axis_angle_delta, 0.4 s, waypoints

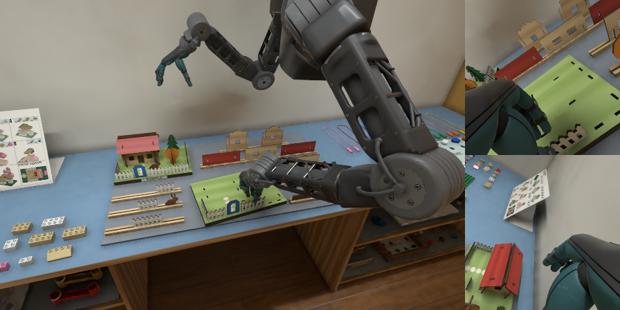R 458 -160 356, 0 0 -100, 100 0 0, 96, tips 15 -12 123, 21 106 124, 4 106 125, -13 107 122. L 140 142 81, 1 -1 -100, -40 92 -1, 18, tips 15 -30 124, 22 -63 125, 4 -63 125, -10 -40 67. Base. Camera 149 807 705, 7 -82 -57, -100 -9 0

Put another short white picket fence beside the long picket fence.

right position: 0.0 0.0 0.0
left position: 15.7 1.2 3.6; rotation: 0.21 0.07 -0.97 2.5; gripper: 2.0; thumb: 0.0 0.1 0.0; index: 0.1 0.0 0.0; middle: 0.2 -0.1 0.0; ring: 0.0 0.0 0.0
base: 0.0 0.0 0.0
